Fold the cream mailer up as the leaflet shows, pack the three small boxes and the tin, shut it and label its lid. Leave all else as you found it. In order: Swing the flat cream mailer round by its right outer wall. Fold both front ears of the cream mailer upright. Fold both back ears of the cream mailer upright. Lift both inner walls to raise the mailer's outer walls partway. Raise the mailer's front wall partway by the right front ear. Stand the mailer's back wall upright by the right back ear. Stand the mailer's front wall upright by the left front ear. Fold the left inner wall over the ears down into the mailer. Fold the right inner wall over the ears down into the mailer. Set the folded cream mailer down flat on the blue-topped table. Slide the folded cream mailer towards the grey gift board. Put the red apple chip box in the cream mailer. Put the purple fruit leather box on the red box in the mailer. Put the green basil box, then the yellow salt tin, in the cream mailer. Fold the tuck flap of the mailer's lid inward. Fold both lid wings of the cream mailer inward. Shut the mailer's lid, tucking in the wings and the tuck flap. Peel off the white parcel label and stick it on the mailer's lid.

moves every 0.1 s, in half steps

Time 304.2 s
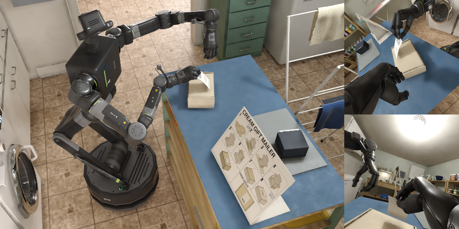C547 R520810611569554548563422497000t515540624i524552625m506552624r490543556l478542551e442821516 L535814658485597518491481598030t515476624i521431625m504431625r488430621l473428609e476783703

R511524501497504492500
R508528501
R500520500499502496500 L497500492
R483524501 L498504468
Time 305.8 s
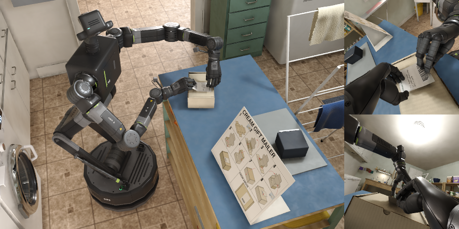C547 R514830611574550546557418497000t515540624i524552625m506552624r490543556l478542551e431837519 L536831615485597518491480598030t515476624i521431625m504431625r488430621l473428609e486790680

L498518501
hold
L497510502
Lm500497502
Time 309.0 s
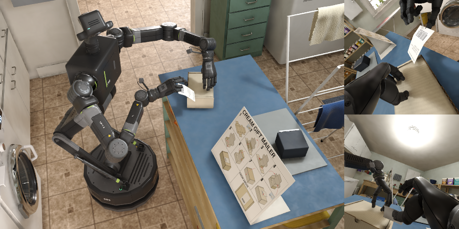C547 R498808586574550546557418497049t516511624i524574625m506575625r490541565l478540558e421824493 L530832611495600498491501600035t515476624i521431625m503421628r488430622l473428609e482796690

R493458442t499503501l501500501 L489518496m500504499
R498480468t499504500 L498516497498500501500m501505499
Rt500505500l500499501 L497506500m501506499
Rt500505500 L498492504m501506499
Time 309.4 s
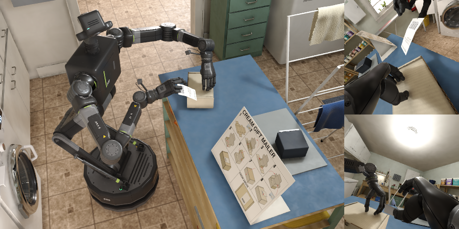C547 R498804580573550546557418497044t515515624i524574625m506575625r490540566l479539559e418818487 L530832610495600496491504600033t515476624i521431625m503426626r488430622l473428609e481797692

Rt500505500 L482486506m501506499
L457488503m501504499
Rl501500501 L448502502
Rt500502501 L470516500
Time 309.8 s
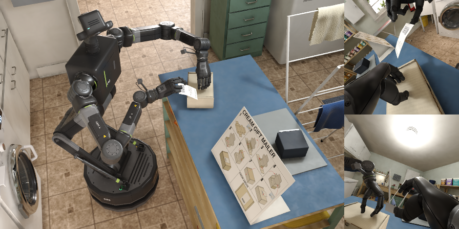C547 R497804580574550546557418497040t515519624i524574625m506575625r490540566l479539559e418818487 L523832611495600497491503600030t515476624i521431625m504431625r488430622l473428609e479797696

Rt500501501 L493518500
L500512500
L500502500
L500490500t499499500
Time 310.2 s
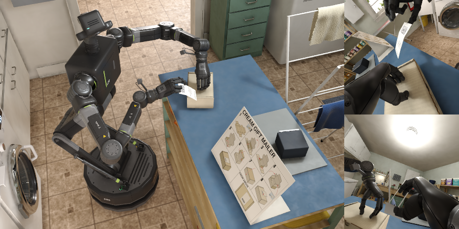C547 R498804580574550546557418497039t515520625i524574625m506575625r490540566l479539560e418818487 L523833611495600497491503600030t516476624i521431625m504431625r488430622l473428609e478798696

L486484501e497486510
Rt500499499 L458488502
L451502502
L468516502
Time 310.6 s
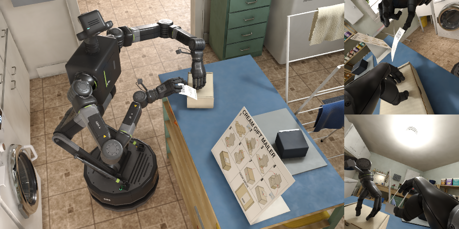C547 R497804580574550546557418497040t515519624i524574625m506575625r490540566l479539560e418818487 L517832612495600497491503600029t515475624i521431625m504431625r488430622l473428609e477797700

L492518499
Rt499499500
L500502500
L500490500m499499500
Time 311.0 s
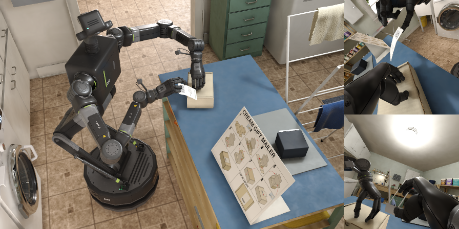C547 R498804580574550546557418497041t514519624i524574625m506575625r490540566l479539560e418818487 L516833612495600497491503600029t515476624i521431625m504431625r488430622l473428609e476797700

L502468509500498500500t500506500i500494500m499493500r500494500l500494500
L501440524499494498500t500511500i500490500m500489500r500490500l500490500
L501430550498490497500t500510500
Rt501500500 L503430573496488495500
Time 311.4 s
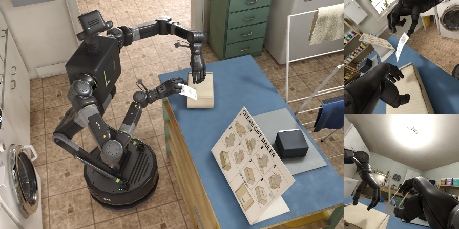C547 R498804580574550546557418497041t514518624i524574625m506575625r490540566l479539560e418818487 L517822618496600496486504599048t515485624i521422625m504421625r488421622l473419609e474794704

L508440595496488495500i500498500m500499500
Rt501500501 L510448608498488497500
L511456615498488497500e445476560
L512456617498488497500e444472555
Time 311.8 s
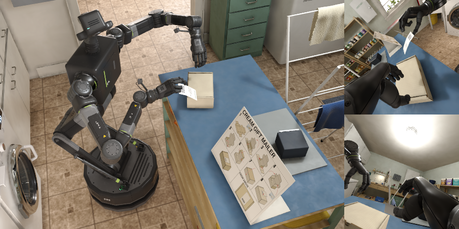C547 R498804580573550546557418497041t515518625i524574625m506575625r490540566l479539560e418818487 L520812641500600493477507597050t515486624i521421625m504420625r488420622l473418609e464789716

L510456611498488497500e447478546
L507460598498488497500
L502474569
L502488532502496499500
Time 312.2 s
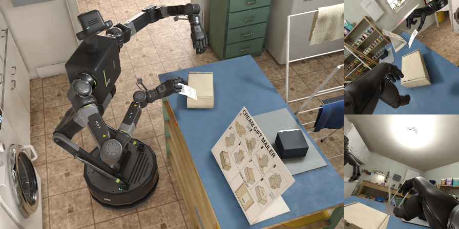C547 R497804580574550546557418497041t515518625i524574625m506575625r490540566l479539560e417818487 L522806659502600491471509595050t515486624i521421625m504421625r488420622l473418609e455786724

Rt500500499
L500498497
L499498498
hold
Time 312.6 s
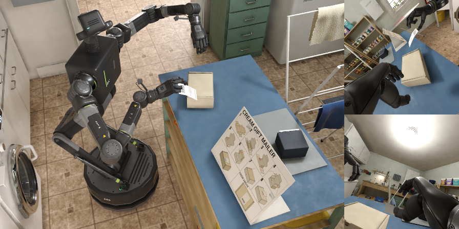C547 R498804580574550546557418497041t515518624i524574625m506575625r490540566l479539560e417818487 L522805659502600492471508595050t515486624i521421625m504421625r488420622l473418609e455785724

hold
hold
Rt499501500
hold
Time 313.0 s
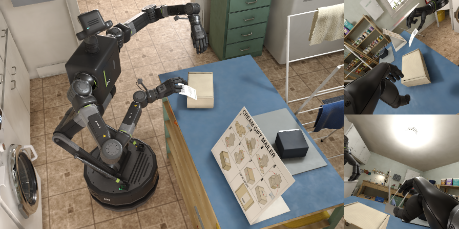C547 R498804580574550546557418497041t515518624i524574625m506575625r490540566l479539560e418818487 L522805659502600492471508595050t515486624i521421625m504421625r488420622l473418609e455785724

R501498504t500499500i500497500m500497500 L507504490500504500500t500495500i500504500m500504500r500504500l500503500
R515500526498502504500i500491500m500491500 L531528468504516505500t500494500i500505500m500509500r500505500l500508500
R531502550495506506500i500489500m500489500 L555548447506528508500i500505500m500505500r500505500l500509500
R541504567495508506500t500501500i500495500m501495500e580504567 L566556439507532510500t500496500i500505500m500505500r500505500l500504500
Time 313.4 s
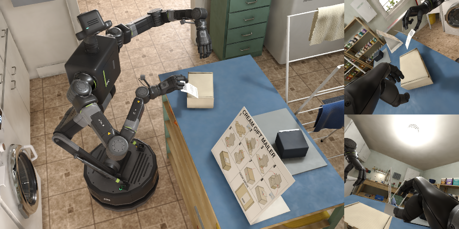C547 R502805587573553543560420497033t515518624i524565625m506566625r490540566l479539560e424818492 L530812652498600494483505598039t515481624i521426625m504427625r488425622l473426609e464788717

R545506571496508508500t500506500i499503500m500503500r500500499l500500499e578500576 L554546449506526508500t500496500i500505500m500503500r500505500l500503500
R543502573495508509500t501510499i499503499m500504499r500500497l500500497e572496581 L527524469t500496500i500504500
R539500574493508508500t501511498i499501499m500501499e565494584 L504504489t500499500i500501500m500500501
R535504572495508506500r500500497l501500497e555496581 Lt501491498i500505499m500502499
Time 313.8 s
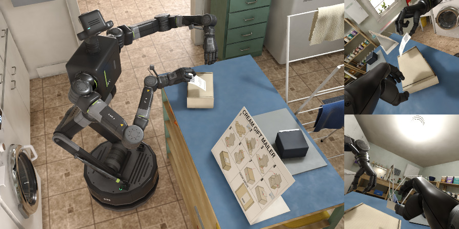C547 R511806600572558538564423497027t516526623i523567624m506569624r490540564l479539557e439818508 L535817647494600497492503600032t515477624i521430625m504430625r488430622l473428609e473790706

R533512566495508506500t500507499i500496500m500495500r500500497l501501497e544498574 Lt500498500i500501500m500501500
R529516548496506505500i500496500r500500497 L499498498500500500500t500493499i500504499m500503499
R520516533498504504500t500504500i500496500r500500497l500500498 Lt499503501i500498501m500500501
R508510514t500504499i500496499m500496499r500500497l500500498
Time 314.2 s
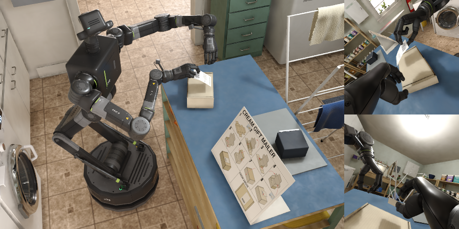C547 R517810611571562533567426496015t516533622i523563624m506564624r490540560l479540554e446818521 L535817647494600497492503600026t515473624i521432625m504431625r488430622l473428609e473790706

Rt500504499l500500498
Ri500497500m500497500r500501497l500501498
Rt500502500i500498500m500498500
Rt500502500i500498500m500498500l500501499
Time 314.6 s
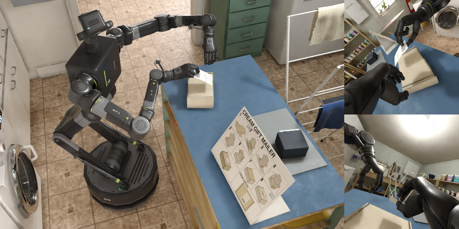C547 R517810612571562533567426496008t516537622i523560624m506560624r490541557l479541552e446819522 L535817647495600497492503600030t515476624i521431626m504431626r488430622l473428609e473790706

Rt500502500i500498500m500498500r499501499l500501499
Rt500503500i500497500m500498500
Rm500498500r499501499
Rt500502500i500498500m500498500r500502499
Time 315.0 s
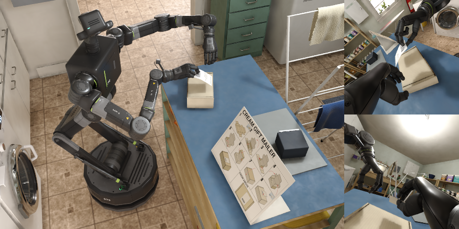C547 R517810612571562533567426496003t516540622i523557624m506558624r490542556l478542551e446819522 L535817647495600497492503600030t515476624i521431626m504431626r488430622l473428609e473790706

Rt499493503i501504502m500503502r500498510l501498508
Rt499491504
Rt498490503
Rt499493501r500500502l500500502
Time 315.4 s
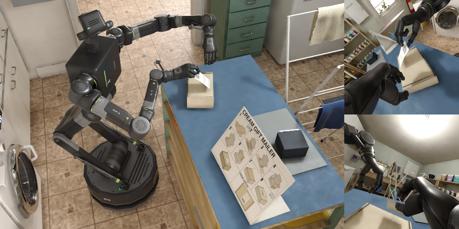C547 R517810612571562533567426496015t515531625i524561626m506561626r490540566l479539559e446819522 L535817647495600497492503600030t515476624i521431626m504431626r488430622l473428609e473790706

Rl500500501
hold
Rt500501500
hold
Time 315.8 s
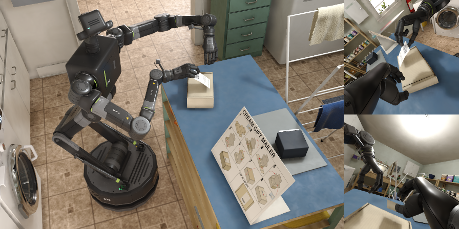C547 R517810612571562533567426496018t514528625i524561626m506561626r490540566l479539560e446819522 L535817647495600497492503600030t515476624i521431626m504431626r488430622l473428609e473790706

Rt500503500
hold
Rt500503500
hold
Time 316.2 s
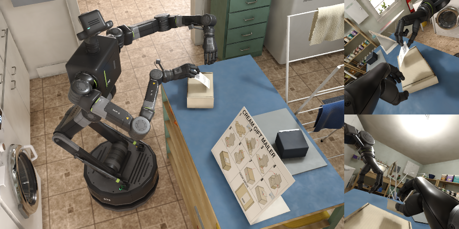C547 R517810612571562533567426496015t515531625i524561626m506561626r490540566l479539560e446819522 L535817647495600497492503600030t515476624i521431626m504431626r488430622l473428609e473790706

hold
Rt501501499
R499498498
R503510498503498500500
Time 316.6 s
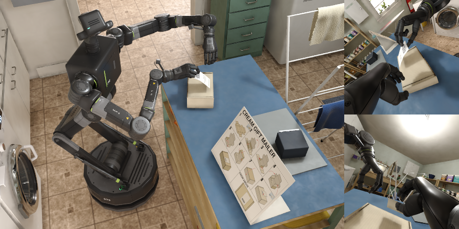C547 R517810612571562533567426496013t515533624i524561626m506561626r490540566l479539560e446819522 L535817647495600497492503600030t515476624i521431626m504431626r488430622l473428609e473790706

R507522500506498498500
R506526498
R500522500
R492520499502500499500e493510498
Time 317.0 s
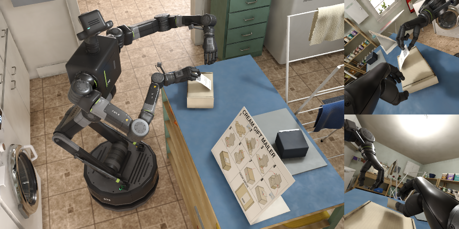C547 R519815612571560535566425494013t515533624i524561626m506561626r490540566l479539560e444822522 L535817647495600497492503600030t515476624i521431626m504431626r488430622l473428609e473790706

R483522498500500497500 L496496495
R479526499501500494500 L496502468
R477528500501500494500 L497508434
R479530499501500494500 L496516410e525506463
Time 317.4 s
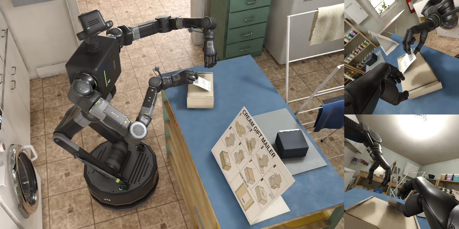C547 R515821612573558536564423494013t515533624i524561626m506561626r490540566l479539560e441826521 L535819639494600497492503600030t515476624i521431626m504431626r488430622l473428609e475791704

R483528498499500496500t499499501 L497518401e527502459
R487528500499500496500 L496522400
R488528501499500496500 L494530404
R490522500 L494532414
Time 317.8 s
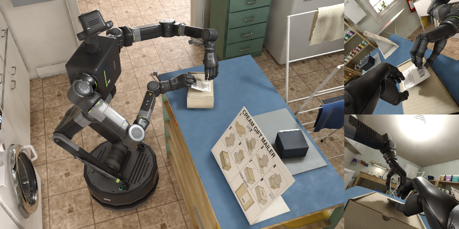C547 R513827612575556535561421495014t515532625i524561626m506561626r490540566l479539560e438831521 L534824619494600497492503600030t515476624i521431626m504431626r488430622l473428609e480792694

R493520500 L494532426
R496512498t500501499 L495530454
L497528482
L499524498
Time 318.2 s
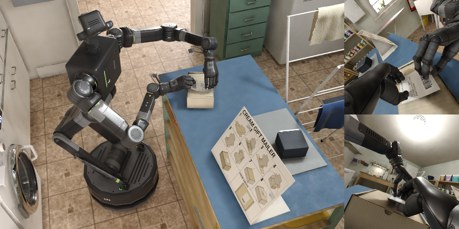C547 R512830612575556535561421495013t515533624i524561626m506561626r490540566l479539560e436833522 L534831611494600497492503600030t515476624i521431626m504431626r488430622l473428609e482796689

L497522500
L497514500
hold
L496500498
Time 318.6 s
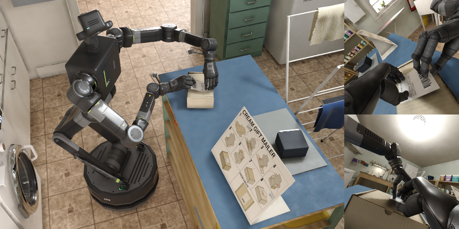C547 R512830612575556535561421495013t515533624i524561626m506561626r490540566l479539560e436833521 L534832611495600497492503600030t515476624i521431626m504431625r488430622l473428609e482797689

L492490499
L473486501m500499500
L454488503
Rt500499500 L458504502
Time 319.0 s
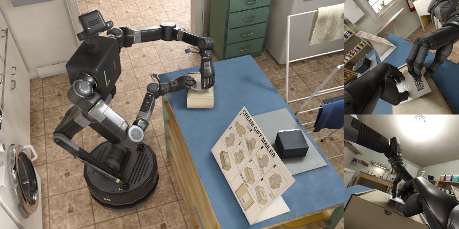C547 R513830612575556535561421495013t515533624i524561626m506561626r490540566l479539560e436833521 L529831611495600497492503600031t515476624i521431626m504430625r488430622l473428609e481797692

L477516500
L494518499e498502504
Rt501500500e503494498 L499512498
hold
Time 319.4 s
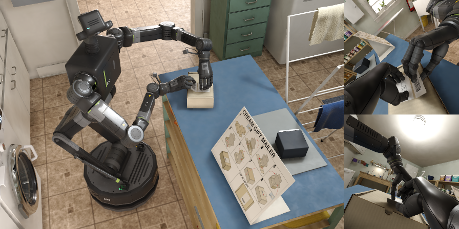C547 R512830612575556535561421494015t515531624i524561626m506561626r490540566l479539560e437832521 L527833611495600497492503600031t515476624i521431626m504430625r488430622l473428609e480797694

Rt501501500 Lt500499500
Lm500501500
hold
hold
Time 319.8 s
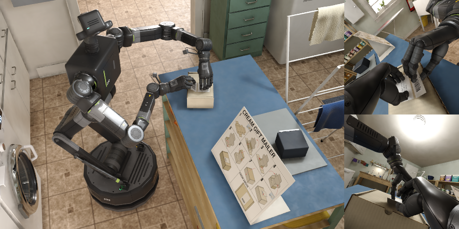C547 R512830612575556535561421495014t515532624i524561626m506561626r490540566l479539560e437832521 L527833611495600497492503600031t515476624i521431626m504431625r488430622l473428609e480797694

R494498499
R490498500
R484498499t501501500
R477496500 Lt500498500
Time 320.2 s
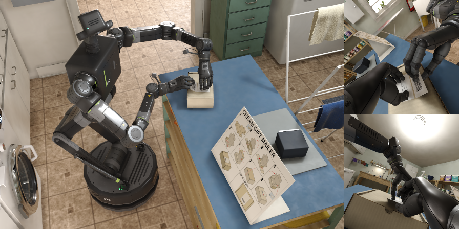C547 R511830612575556535561421494015t514531625i524561626m506561626r490540566l479539560e436833521 L527833612495600497492503600030t516476624i521431626m504431625r488430622l473428609e480797694

R467494500t502503500 Lt499498500m500499500
R458492502 Lm500499501
R451490502e491508495 Lt496500500
R454494500t500500499e491508495 Lt495501500
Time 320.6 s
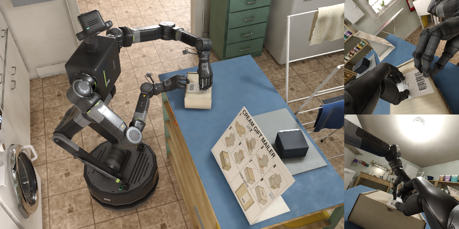C547 R503829613575556535561421495013t516533625i524561626m506561626r490540566l479539560e434834520 L526833611495600497492503600028t518474624i521431626m504431625r488430622l473428609e480797694

R470496500t499499500e493506498 Lt495502500m500499501
Re497502500 Lt494502500
Lt495503501
Lt495503501m500498501
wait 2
Lt495504500m500497501
R502500499 Lt495505500
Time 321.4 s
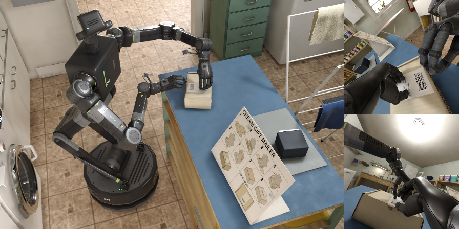C547 R500829613575556535561421495014t515532625i524561626m506561626r490540566l479539560e433835520 L526833611495600496491503600027t515474624i521431626m504431625r488430622l473428609e480797694

hold
Lt496505501
Lt496505501
Lt496506501m500497502
Lt497506501
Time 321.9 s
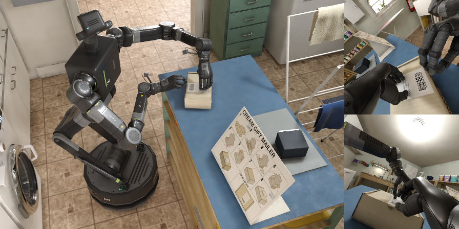C547 R500829613575556535561421495014t515532625i524561626m506561626r490540566l479539560e433835520 L526832611495600496491503600028t514474624i521431626m504431625r488430622l473428609e480797694

R492490486t500496500i500505500m500505500 L501504502
R480472465t500490500i500510500m500510500 L501492502t497506501
R474454440t500488500i500513500m500512500e488476441 L483486501501502502500m500497501
R475442421m500509500e484464424 L449488496500506500500t501500499
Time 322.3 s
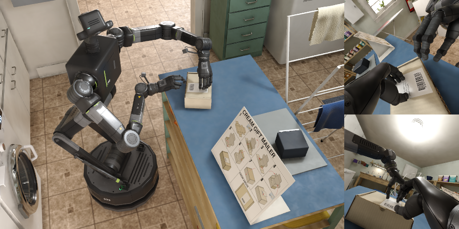C547 R497823605575556535561421494034t515523625i524572626m506571626r490540566l479539560e432833514 L525831612494600497492503600035t512480625i521431626m504429627r488430622l473428609e479797695

R479440410e477456417 L440502494500506500500t503497499m500501499
R484438407e470450412 L460516498500504500500t503496499
R490442412t500499500e467446417 L489518499m500502499
R495450421e464450427 L500512500
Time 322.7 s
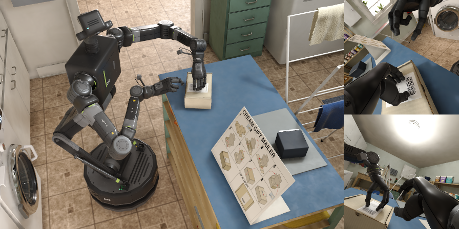C547 R494811586575556535561421495040t515520625i524575626m506574626r490540566l479539560e426823497 L518833611495600497495503600032t514477624i521431626m504430625r488430622l473428609e477798698

R496464442e471462449 L500504500m500501500
R498482471e485482474 L500490500t501498500
Re497496492 L486486501
L461488505
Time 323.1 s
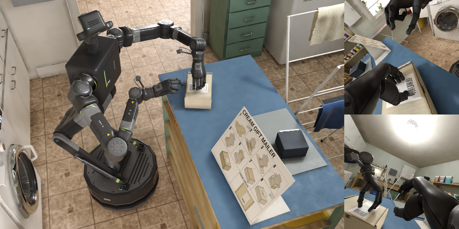C547 R494808581575556535561421494040t515520625i524575626m506574626r490540566l479539560e422818490 L516831611494600497495503600030t515475624i521431626m504431625r488430622l473428609e477797698

L454502505
L471516502
L489518499
L499512498
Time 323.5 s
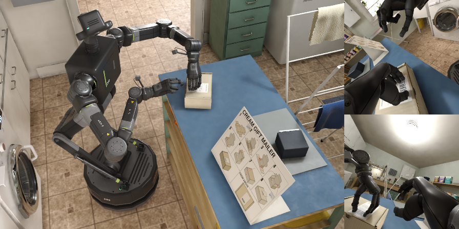C547 R494807581575556535561421494040t515520625i524575626m506574626r490540566l479539560e422818490 L511833612495600497495503600030t515476624i521431626m504431625r488430622l473428609e475798702

L500504500
L500490500
L502468509500498500500t500506500i500495499m500493500r500495500l500495500
L503442523499494498500t500511500i500490499m500489500r500490500l500490500
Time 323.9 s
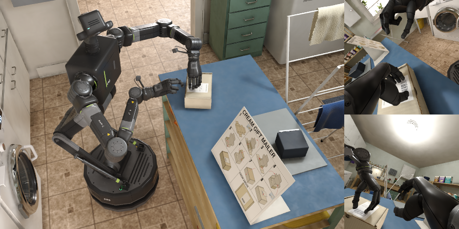C547 R494808581575556535561421494040t515520625i524575626m506574626r490540566l479539560e422818490 L512829613495600497494503600035t515478624i521428625m504428625r488427622l473425610e475797702

L505430549498490497500
L509432574496488495500t500506500m500495500
L513438596496488495500
L514448607498488497500e449472559
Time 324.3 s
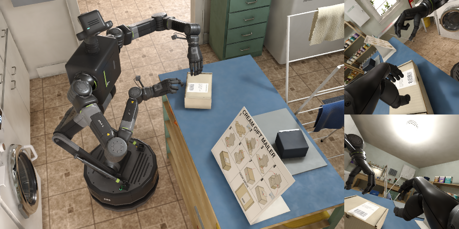C547 R494808581575556535561421494040t515520625i524575626m506574626r490540566l479539560e422818490 L514816629498600494486506599050t515486624i521421625m504420625r488420622l473418609e469792711

L517454613498488497500e445472557
L519456617498486497500
L517458608498488497500
L513462596498490497500
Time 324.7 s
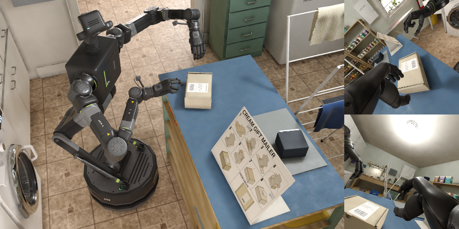C547 R494808581575556535561421495040t515520625i524575626m506574626r490540566l479539560e422818490 L519808652501600492477508597051t515486624i521421625m504420625r488420622l473418609e458787722

L508472570500492497500
L503486533
hold
L499498496500500500500
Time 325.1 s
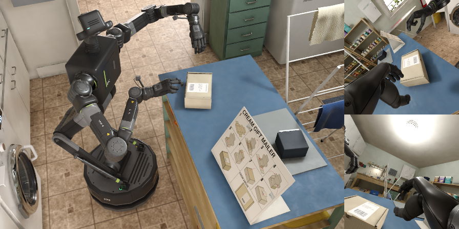C547 R494808581575556535561421494040t515520625i524575626m506574626r490540566l479539560e422818490 L520805659502600492475509596051t515486624i521421625m504420625r488420622l473418609e454786725

hold
hold
hold
hold
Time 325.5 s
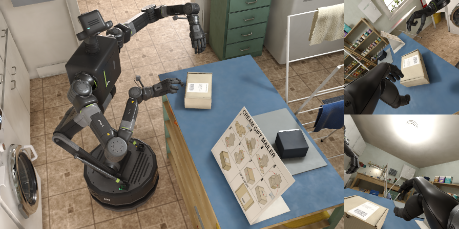C547 R494808581575556535561421494040t515520625i524575626m506574626r490540566l479539560e422818490 L520805659502600491475509596051t515486624i521421625m504420625r488420622l473418609e454786725

R498498497 L499498498
hold
hold
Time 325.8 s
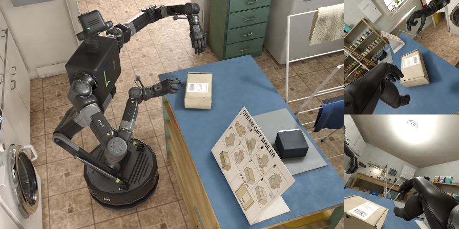C547 R494808581575556535561421494040t515520625i524575626m506574626r490540566l479539560e422818490 L520805659502600492475509596051t515486624i521421625m504420625r488420622l473418609e454786725

hold
hold
hold
hold
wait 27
done
